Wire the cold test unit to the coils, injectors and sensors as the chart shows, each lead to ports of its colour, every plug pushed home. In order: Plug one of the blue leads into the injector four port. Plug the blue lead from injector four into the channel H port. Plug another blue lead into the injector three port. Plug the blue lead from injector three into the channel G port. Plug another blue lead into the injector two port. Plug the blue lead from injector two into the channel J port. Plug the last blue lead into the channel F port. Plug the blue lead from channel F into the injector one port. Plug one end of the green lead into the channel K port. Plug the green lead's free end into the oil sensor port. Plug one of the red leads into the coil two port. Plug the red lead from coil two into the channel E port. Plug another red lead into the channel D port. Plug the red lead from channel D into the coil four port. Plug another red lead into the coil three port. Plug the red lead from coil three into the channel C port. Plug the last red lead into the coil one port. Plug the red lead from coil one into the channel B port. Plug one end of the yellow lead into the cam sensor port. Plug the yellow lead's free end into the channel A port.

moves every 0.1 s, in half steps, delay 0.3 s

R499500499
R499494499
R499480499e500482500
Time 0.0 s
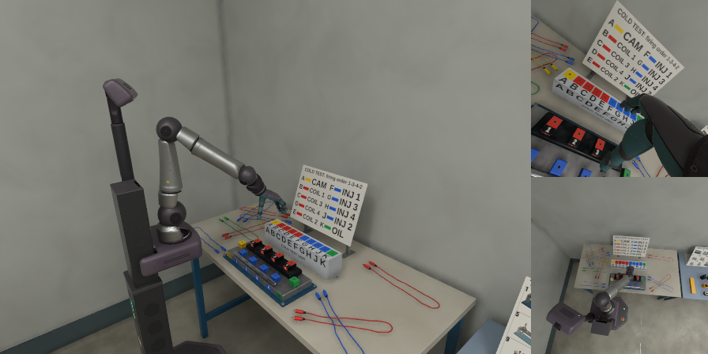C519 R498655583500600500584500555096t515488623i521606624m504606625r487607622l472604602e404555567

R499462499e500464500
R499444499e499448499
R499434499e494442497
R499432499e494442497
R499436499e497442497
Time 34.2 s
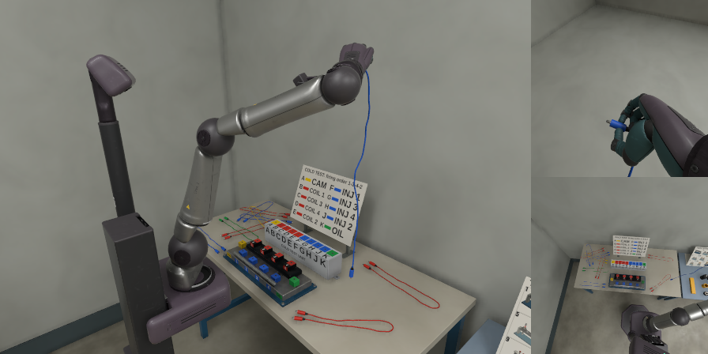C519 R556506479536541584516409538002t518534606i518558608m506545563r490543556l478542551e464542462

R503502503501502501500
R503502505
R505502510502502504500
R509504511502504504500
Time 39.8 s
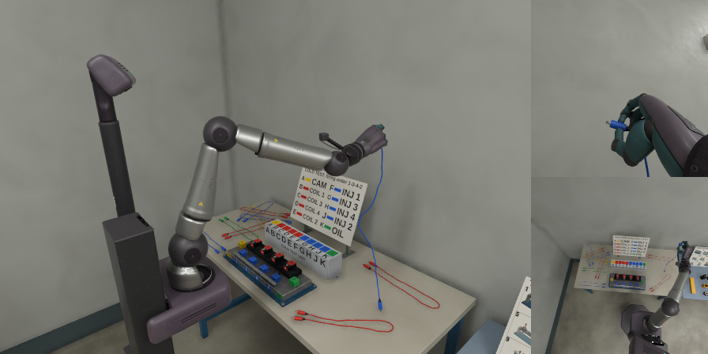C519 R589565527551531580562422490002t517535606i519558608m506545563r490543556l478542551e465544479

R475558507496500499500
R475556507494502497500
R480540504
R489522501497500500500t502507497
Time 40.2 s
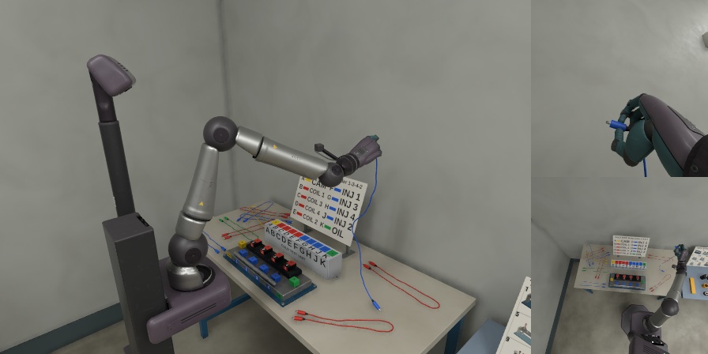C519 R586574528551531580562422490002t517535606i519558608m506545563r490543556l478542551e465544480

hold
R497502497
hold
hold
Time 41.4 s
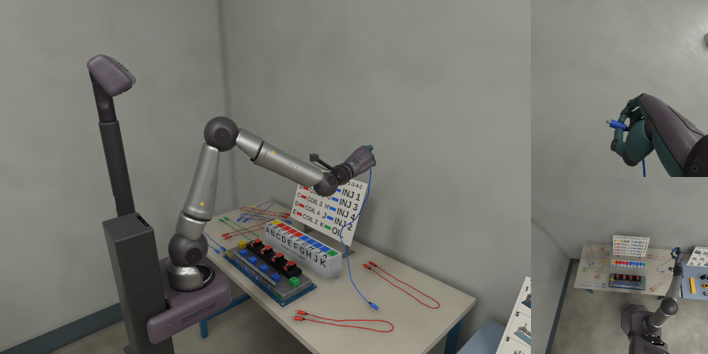C519 R583581529552533579562422492002t518534606i519558608m506545563r490543556l478542551e466544481

R479536503491502498500
R469554505487502496500
R465562506486504495500e497502516
R462566506481504494500e495502517
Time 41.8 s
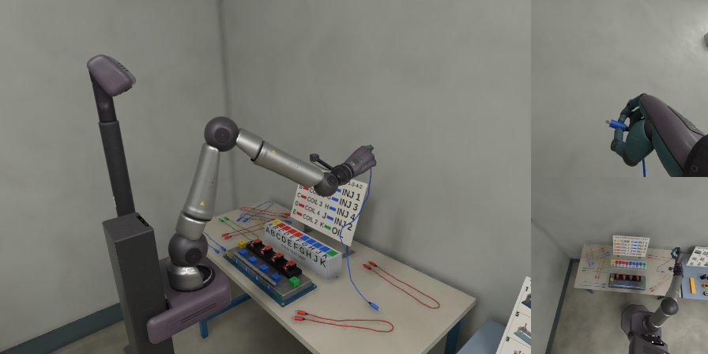C519 R583582529552534578562422493002t518534606i519558608m506545563r490543556l478542551e465544481

R461568508478504494500
R459568507476504494500
R456570507474506493500
R455570508471506493500
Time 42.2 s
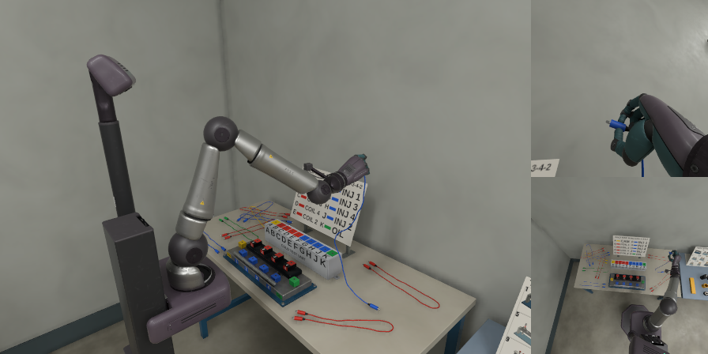C519 R578592530555539574559420498002t518534606i519558608m506545563r490543556l478542551e464544483

R452572508470506492500
R451574510467506492500
R449574509464506492500
R448576510461506492500
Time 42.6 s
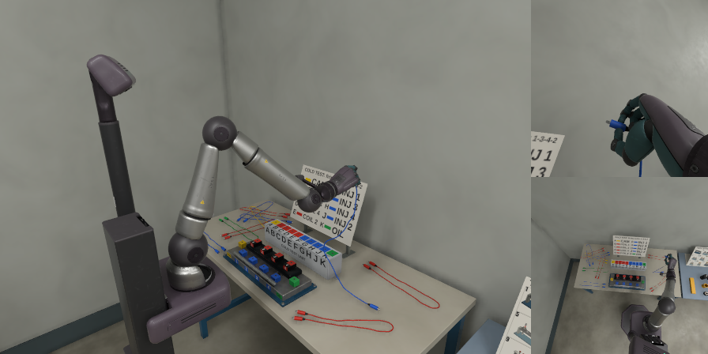C519 R571604531559547566557418508002t518534606i519558608m506545563r490543556l478542551e463544485

R445576510460508491500
R445576510460508491500
R444576512458508492500
R443574513458506492500
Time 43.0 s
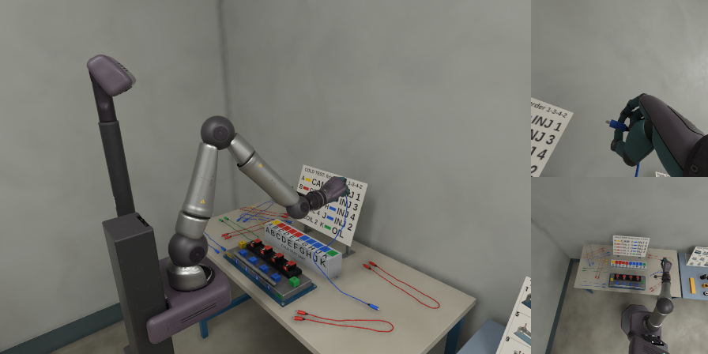C519 R564617533563556554553419523002t518534606i519558608m506545563r490543556l478542551e461544488

R441574512458506492500
R441574512458506492500t501508497i501491494
R441574512458508492500
R441572512458508492500
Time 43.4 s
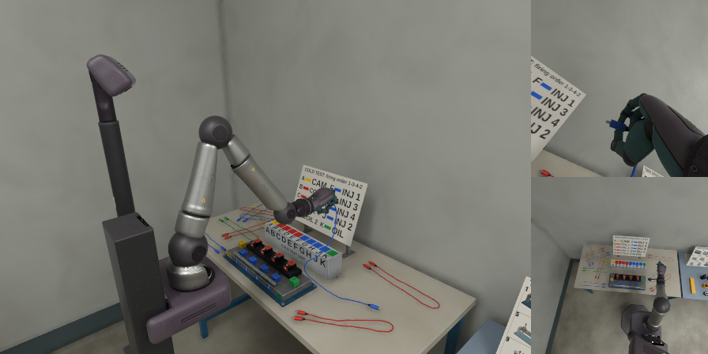C519 R555629535568563537551423539002t518534606i519558608m506545563r490543556l478542551e459545493

R440572513457508494500i502492495e475520558
R440572513459506495500i502491495e472524564
R438572512459506495500t501508497i501492495e470528567
R438572512460506494500i501492495e468532568
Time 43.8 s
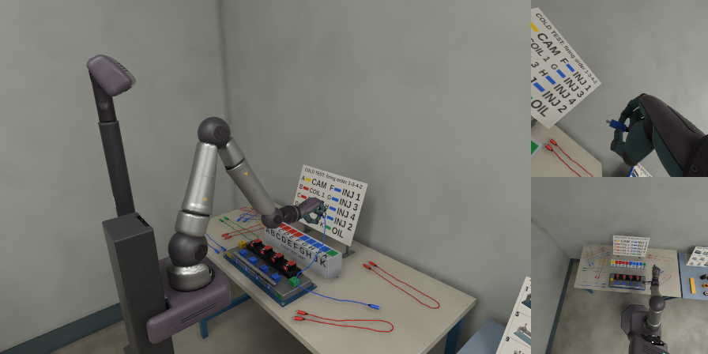C519 R547640536571567521550430552002t518534606i518557607m506545563r490543556l478542551e457547498

R438572512458506492500
R437572511457506494500
R437570511457506494500
R436572512459506495500t501509496i502491495
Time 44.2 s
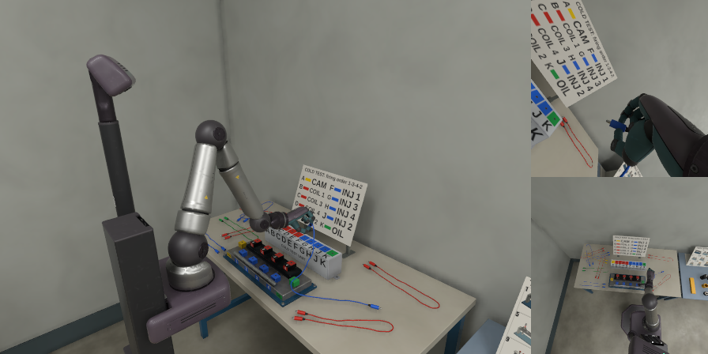C519 R536653538574567501550444566002t518534606i519557607m506545563r490543556l478542551e452553511

R437572511459506495500t501511495i502490494
R438572509460506497500t501509496i502491495
R441572509460506497500t501508497i501492496
R445570507464504498500
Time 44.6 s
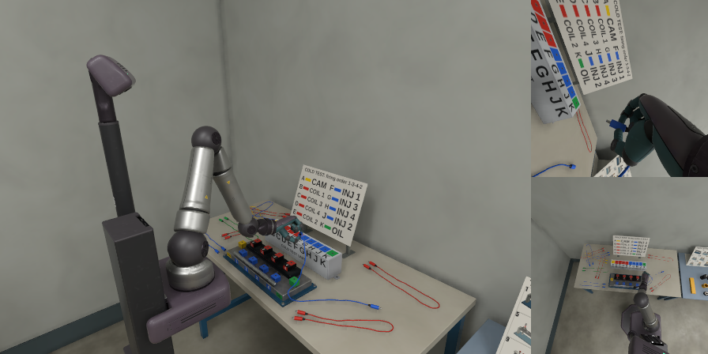C519 R527665540576563484551459576002t518534606i519557607m506545563r490543556l478542551e445560523

R448568507467504498500t501510495i502491494
R452564506469504499500t501509496i502491495
R455560503470504497500
R459556504473504500500
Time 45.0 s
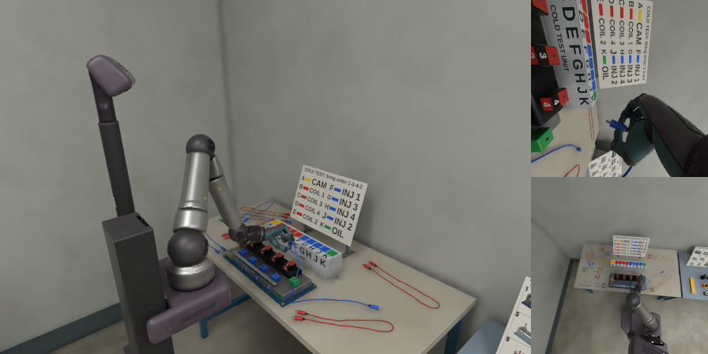C519 R517676541577556469552474581002t518534606i518557607m506545563r490543556l478542551e437569532

R462552504476502500500t501508496i501492496
R468548503479502500500t501509495i501491495
R470544500482502500500t501508496i501492496
R476538500484502499500
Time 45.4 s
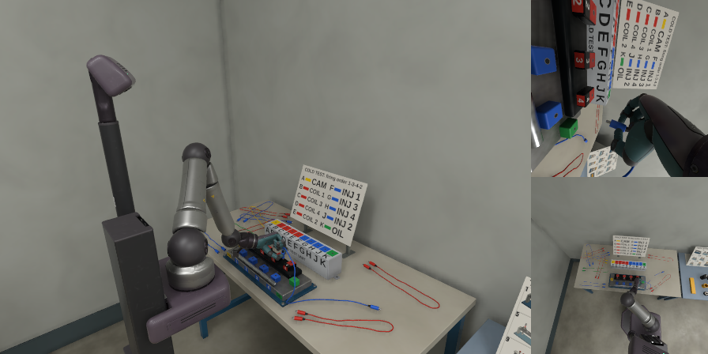C519 R511684542576550459553486583002t518534606i519557607m506545563r490543556l478542551e433575537

R479534500486502501500
R484528499
R487524499492502500500
R491518498
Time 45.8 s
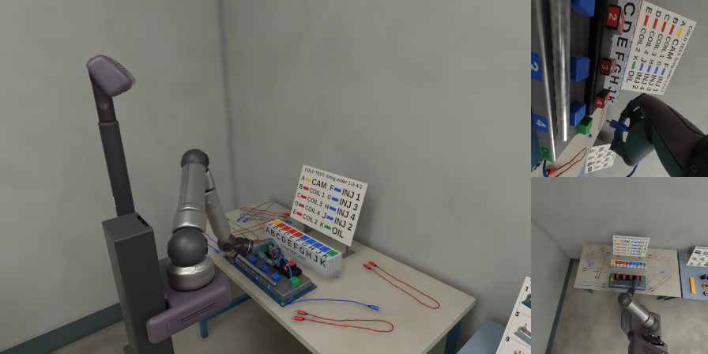C519 R506692542576545453555496584002t518534606i518557607m506545563r490543556l478542551e430583542

R494514497
R497510497
hold
hold
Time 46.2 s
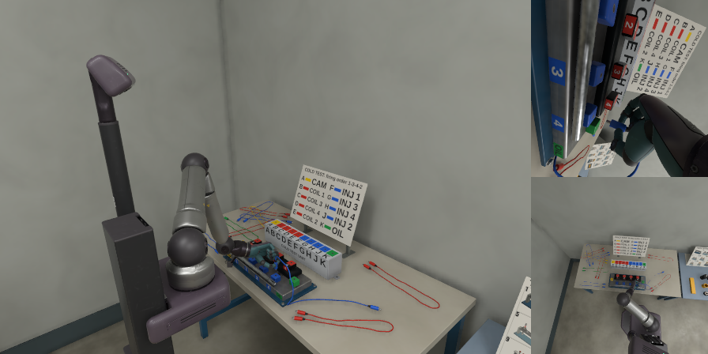C519 R504696542575542450555500583002t518534606i518557607m506545563r490543556l478542551e430586543

hold
hold
hold
hold
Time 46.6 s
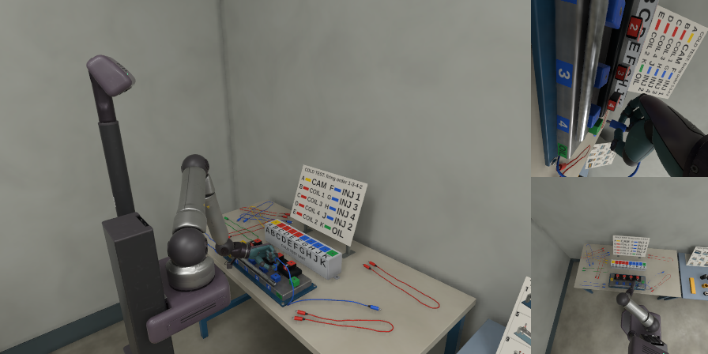C519 R504697542575542450555500583002t518534606i518557607m506545563r490543556l478542551e430587544

hold
R503500497
hold
hold
R500498497
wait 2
R497508497503500497500
R496518496504500493500
R496522499504500493500
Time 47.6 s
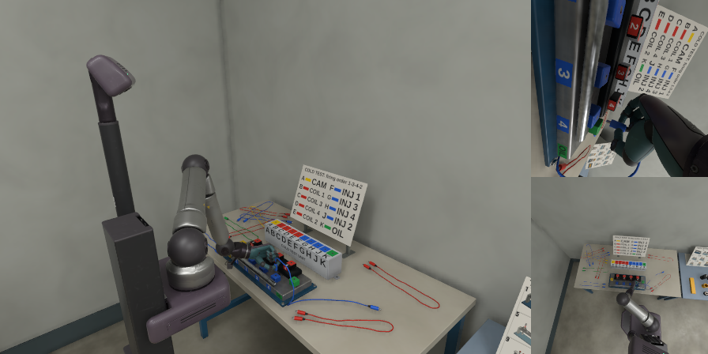C519 R504698542575542450555500583002t518534606i518557607m506545563r490543556l478542551e430587544

R497520497
R498518496503500497500
R498516496
R498514496504500498500
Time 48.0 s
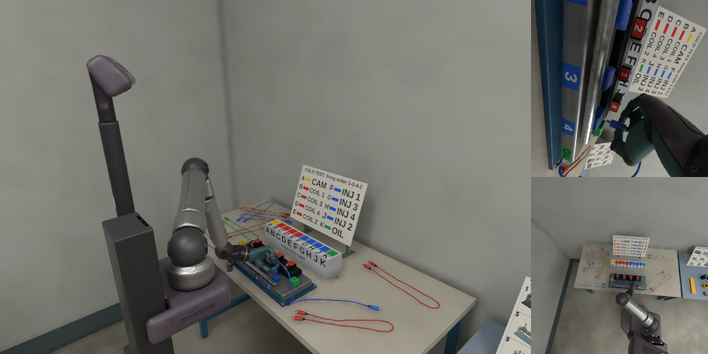C519 R503700543577541451555497583002t518534606i518557607m506545563r490543556l478542551e429592546

R498514496505500497500
R497516495507500495500
R497520495t502510495i502490494
R500520494504500498500t502512494i502489493
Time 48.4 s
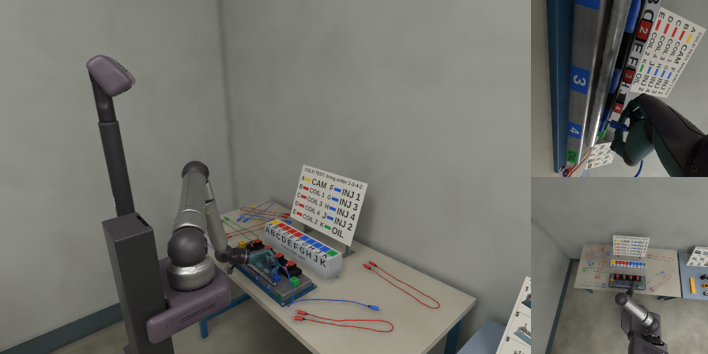C519 R503703542577541451555495583002t517534606i518557607m506545563r490543556l478542551e429595547

R500522494t503513493i503487492
R501520496t504514493i503485492
Rt505515492i504484490
R500512494t505516492i504483490
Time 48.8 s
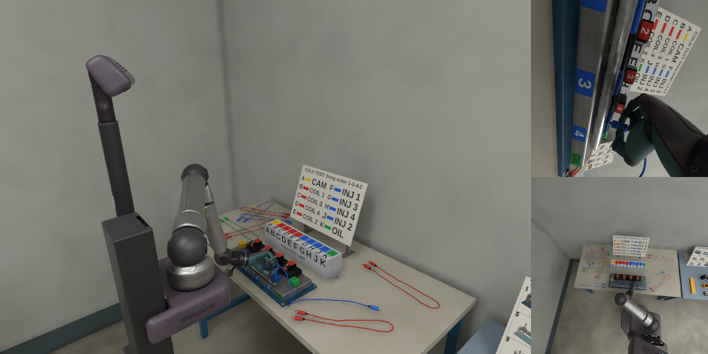C519 R503705542578541453555491583001t516535604i518558607m506545563r490543556l478542551e428598548

hold
hold
hold
hold
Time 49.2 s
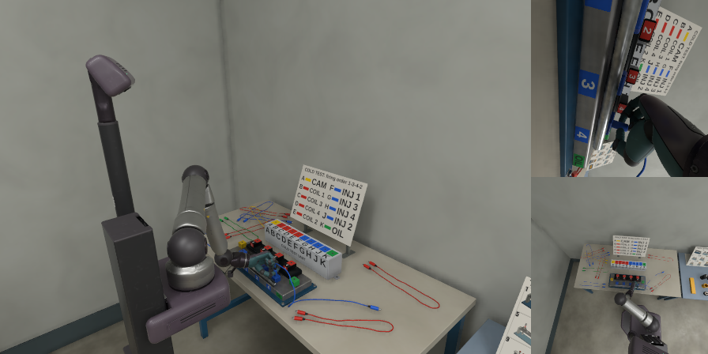C519 R503705542578541453555491583000t515536604i518558607m506545563r490543556l478542551e428599548

R500504497495500503500t503511495i502488494
R500498500489500506500t501503499i501497499
R500496500t500498500i500501500
Rt500496500i500503500
R500498500t500494500i499506499m500500501r500499501l500500501
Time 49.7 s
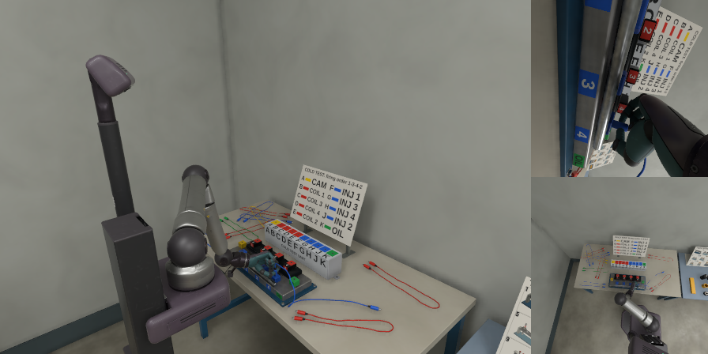C519 R503705542577541452555493583001t515536605i518558607m506545563r490543556l478542551e429598548

Rt501492500i499509500m500499505r500498504l500498504
R494496500t501494502i499506501m500498507r500499503l500499503
R489494503t501497501m500499507r500499506l501499505
R479486511m500500506
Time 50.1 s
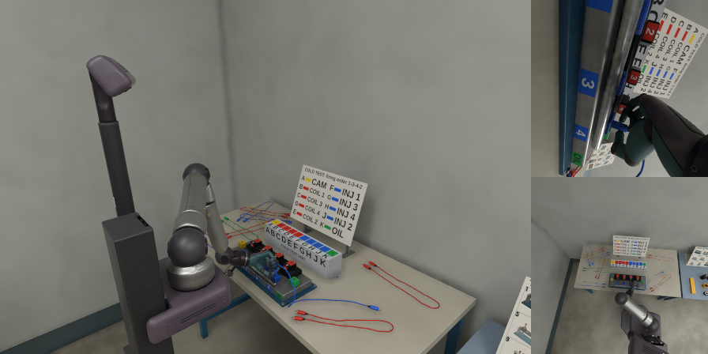C519 R503705543577541451555496583011t515529605i518565607m506544565r490542557l478541552e429596547

R473478516t501500500r500500504l500500503
R466462518503502500500r500500502l500500502
R461450514503504500500m500500501r500499503l501499502
R461442505510510498500t500503500i500497499r500499501l501499501
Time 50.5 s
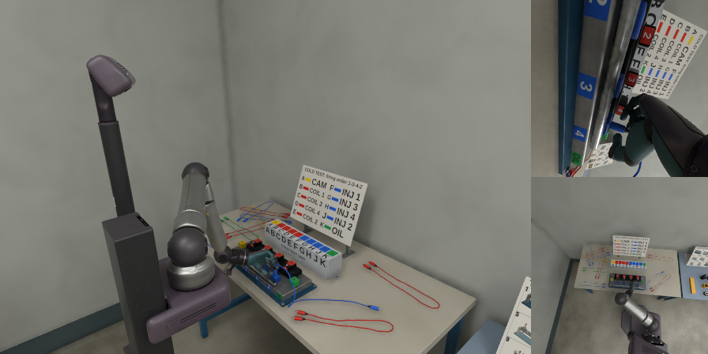C519 R501703544577541451555496583015t517526606i517568608m506543573r490541563l478540557e428594547

R463444494514514496500t500501500i500499500r500500501l500499501
R468452479520520496500t500503499i500497499
R473460470524524494500t500500501i500500501
R481470461527528494500t500500501e485480487
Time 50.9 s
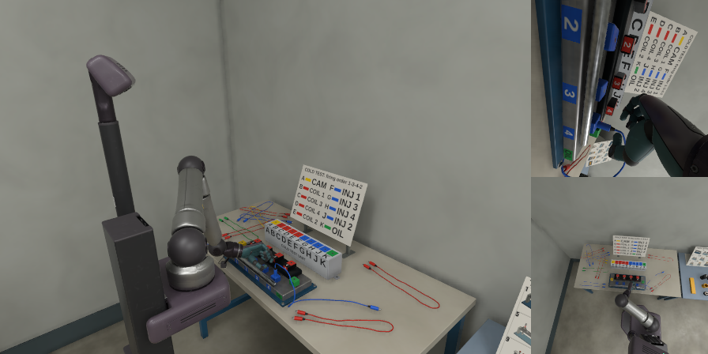C519 R495695546575542449559492581012t517527606i517566607m506543574r490540565l479539559e426586543

R489474455528530493500
R500478452528530493500
R510480447531532493500
R521482441531532493500
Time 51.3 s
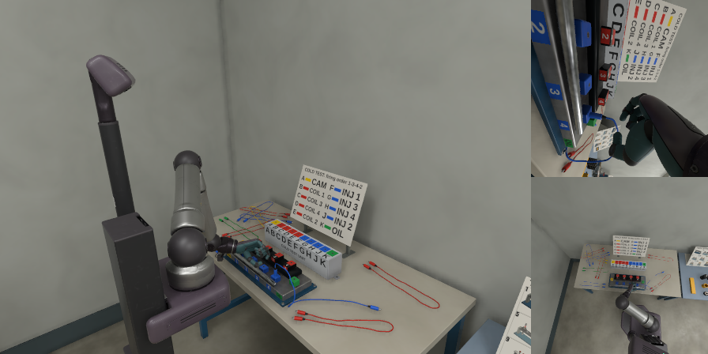C519 R491690541569548446569480570012t517528607i517566608m506543574r490540566l478539560e424581540

R533484436532532494500
R543486431532532494500
R550488426532534494500
R554490425534534492500
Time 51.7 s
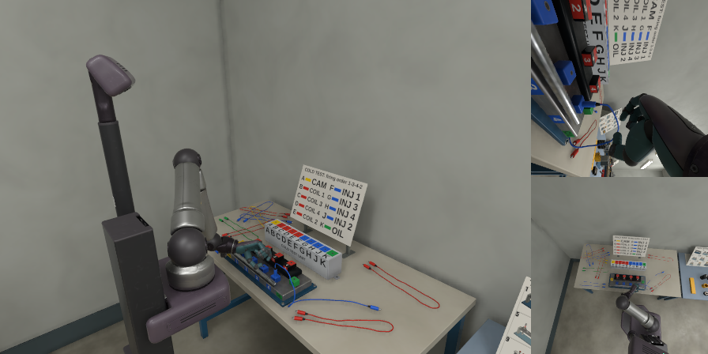C519 R493687532561555443578467552012t517528607i517566608m506543574r490540566l478539560e425579539

R559492422534534492500e538494499
R563492420534534492500e541496499
R565492418532536494500e547494496
R565492418532536494500e552492496
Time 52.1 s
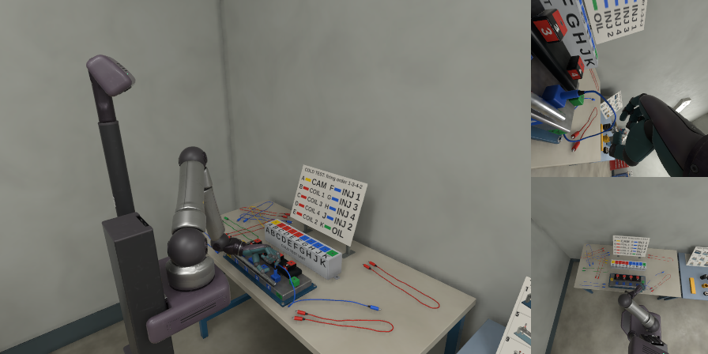C519 R501686521553563443585456530012t517528607i517566608m506543574r490540566l478539560e431578539

R563492417531536493500e556492494
R562490416531536493500e557490490
R559490419529536494500e557488487
R555490418529536494500
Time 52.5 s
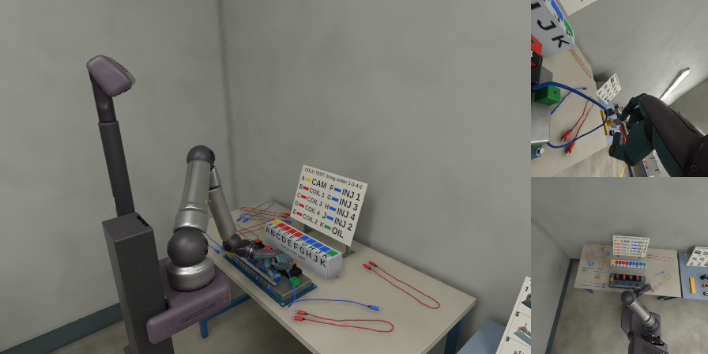C519 R511686508544571446586450505012t517528607i517566608m506543574r490540566l478539560e439577538

R551490419528536493500
R546488421527536494500
R544488424527536494500
R542488423527536494500
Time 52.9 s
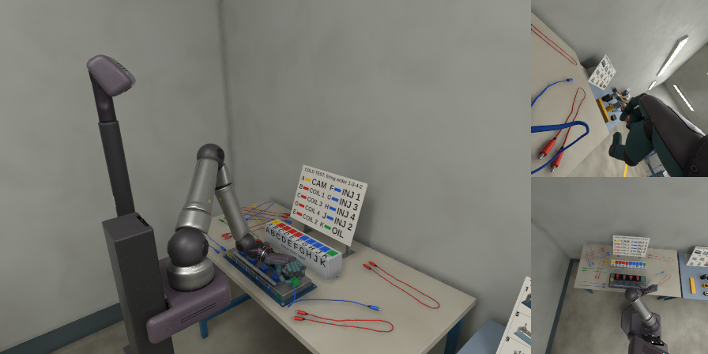C519 R520685495536579450583448479012t517528607i517566608m506543574r490540566l478539560e449575536

R541490424528536493500
R541490424528536493500
R541492424528536493500e552484466
R541492424529536491500
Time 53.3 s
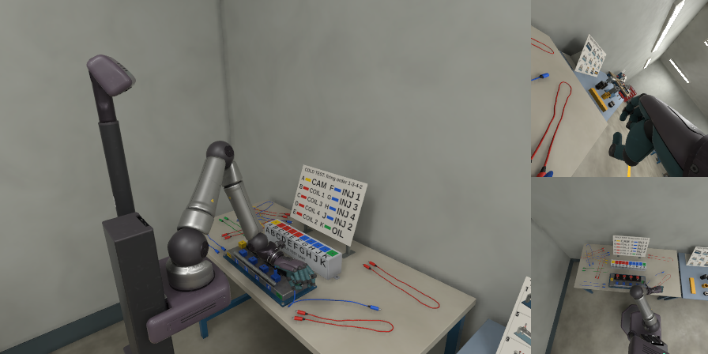C519 R527683484530585455575451456012t517528607i517566608m506543574r490540566l478539560e458572531

R544494424529534491500
R547494424529534491500
R551496422531536490500
R554498422529536488500
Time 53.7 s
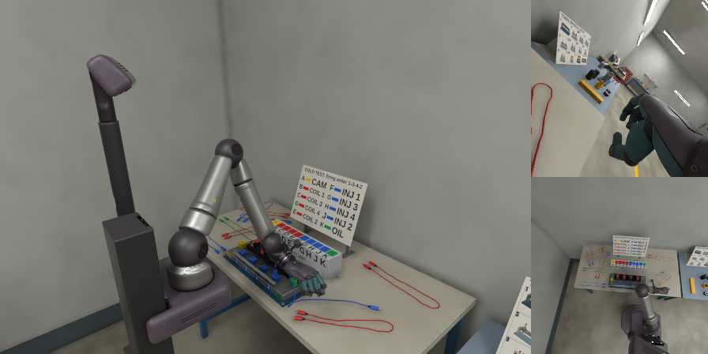C519 R534682472525590464562456435012t517528607i517566608m506543574r490540566l478539560e466569525

R554498422530536487500
R552500426528534487500
R547500435525530487500e548498455
R537500450519524490500e538500464
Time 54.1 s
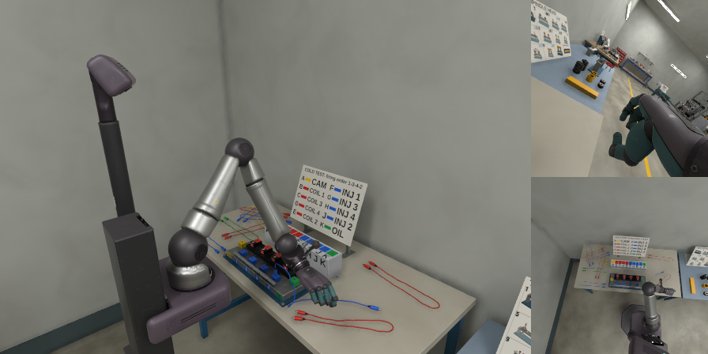C519 R542682461525593474545465417012t517528607i517566608m506543574r490540566l478539560e476568517

R526498465514516494500
R516498479
hold
hold
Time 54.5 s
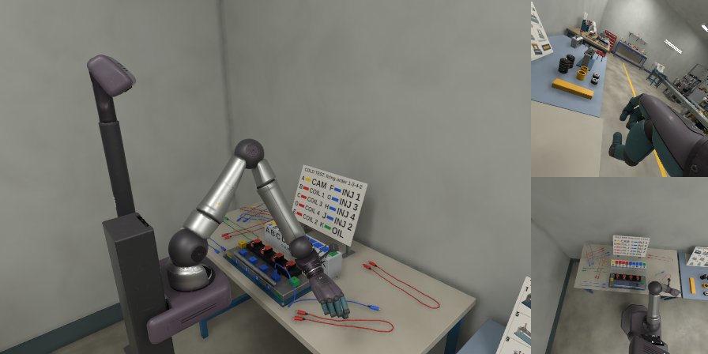C519 R548682453526595481531473409012t517528607i517566608m506543574r490540566l478539560e482567512

R499500499
hold
hold
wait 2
R497500500
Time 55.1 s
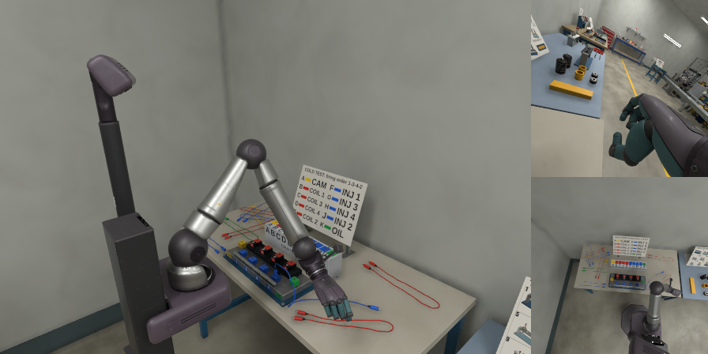C519 R550682451527595483529475408012t517528607i517566608m506543574r490540566l478539560e484567510

hold
R497500500500502500500
hold
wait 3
B502502500
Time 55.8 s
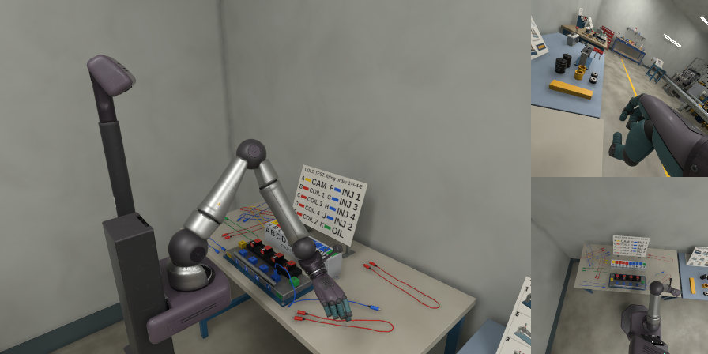C519 R550683451527595483528475407012t517528607i517566608m506543574r490540566l478539560e484567510

B507507500
B514514500
B521521500
B528527500
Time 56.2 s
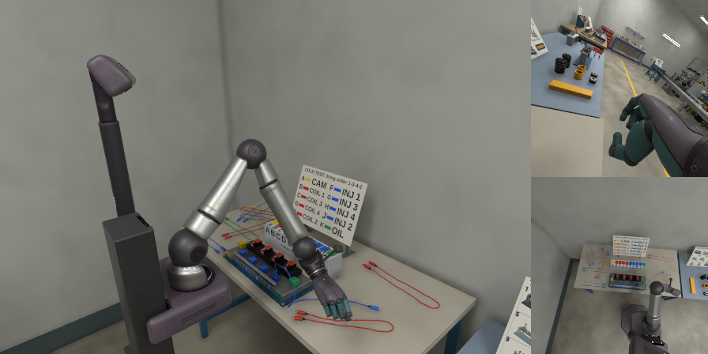C519 R550682452527595483528475407012t517528607i517566608m506543574r490540566l478539560e485567511

B534533499
B540538499
B543542499
B546545500
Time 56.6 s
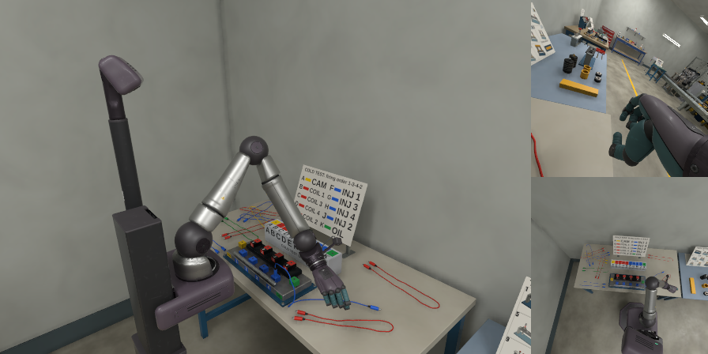C519 R552683466527595483528475407012t517528607i517566608m506543574r490540566l478539560e486567521

B548547500
B549547499
B548546499
B546545499
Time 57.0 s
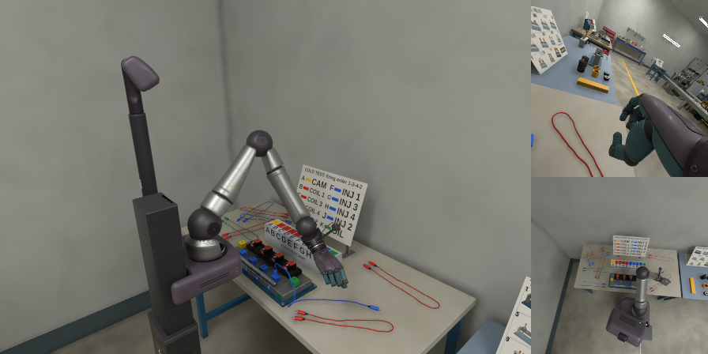C519 R557683496527595482528475407012t517528607i517566608m506543574r490540566l478539560e491567554

B543542500
B540539500
B535534500
B529528499
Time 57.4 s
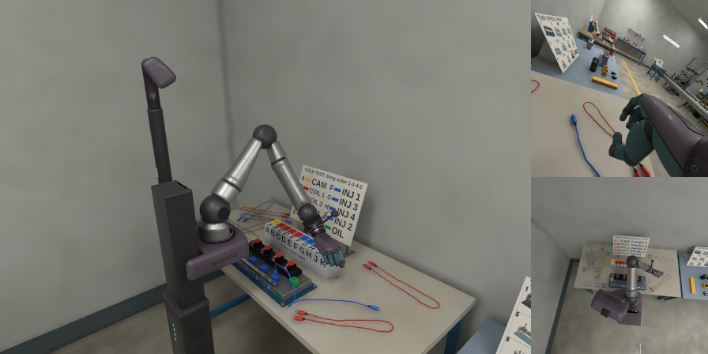C519 R561683520527595482527475407012t517528607i517566608m506543574r490540566l478539560e495567575

B523522499
B516515500
B508508500
R500500494
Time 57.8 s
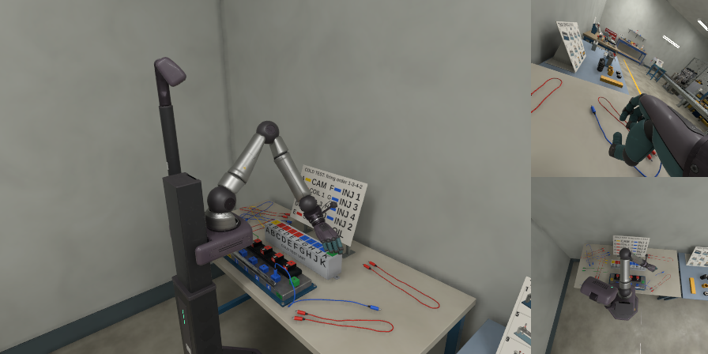C519 R564682542527595482527475407012t517528607i517566608m506543574r490540566l478539560e499567600

hold
hold
hold
hold
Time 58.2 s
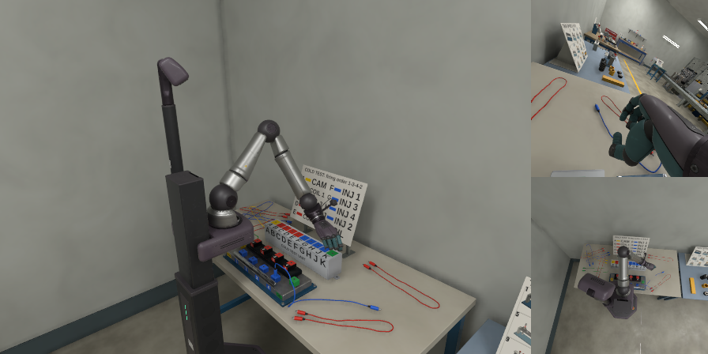C519 R564682544527595482527475407012t517528607i517566608m506543574r490540566l478539560e499567603

hold
hold
R500502497
R501504493501504499500
R505508488503506497500
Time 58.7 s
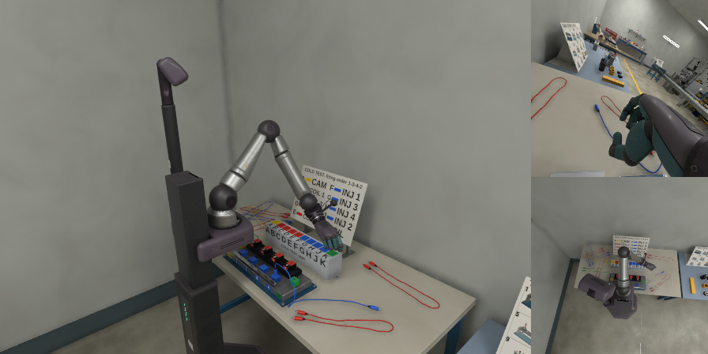C519 R565683544527595482527475407012t517528607i517566608m506543574r490540566l478539560e500567603

R506512484504510496500
R509518478505512494500
R510522474507514493500
R511524472507516493500
R513524474507516493500
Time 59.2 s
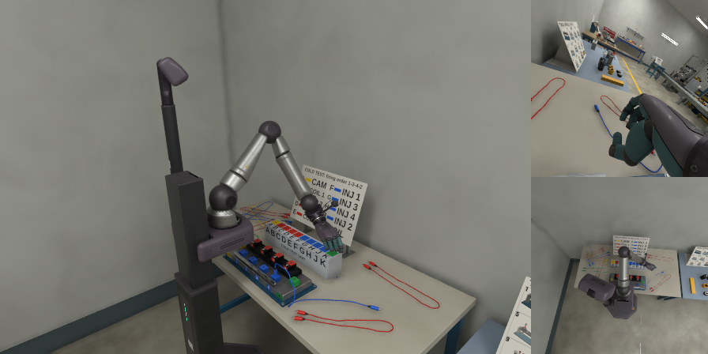C519 R566684543528595483524476406012t517528607i517566608m506543574r490540566l478539560e502569602

R513524474507516493500
R513522474507516493500
R511524472507518493500
R513524474507518493500
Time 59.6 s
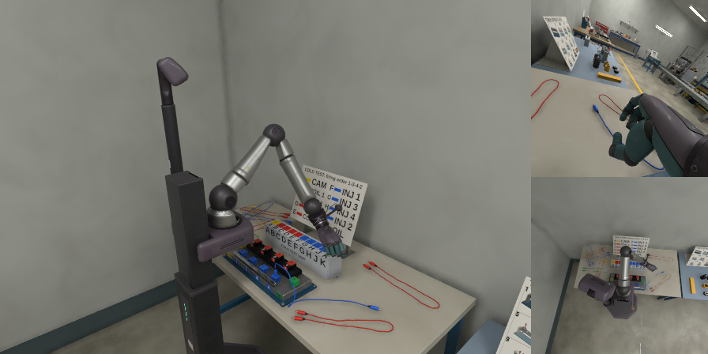C519 R568688539530594483514478403012t517528607i517566608m506543574r490540566l478539560e507573601

R513524471507518493500
R513522474507516493500
R513522474505516491500
R513524474505516491500
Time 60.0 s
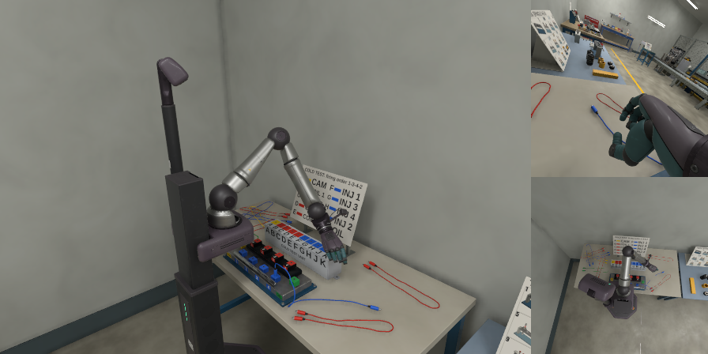C519 R570692535532593484504481402012t517528607i517566608m506543574r490540566l478539560e512576598

R513524474505516491500
R511524472505516491500
R511522472505518491500
R511522472507518493500e524524482
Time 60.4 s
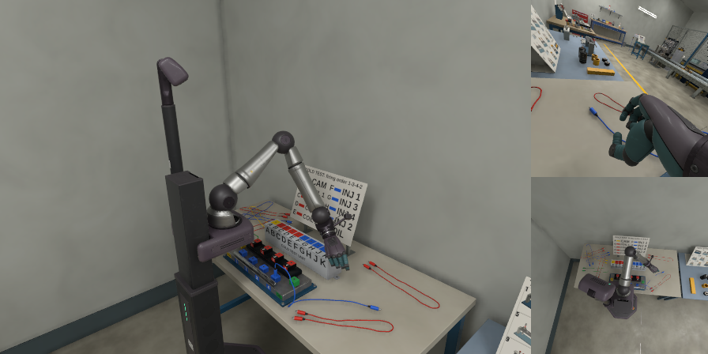C519 R573696530535592484495484401012t517528607i517566608m506543574r490540566l478539560e516580596

R513524474507518493500e524526482
R513524474505516491500e524526482
R513524474505516491500e524524479
R511524475504516493500
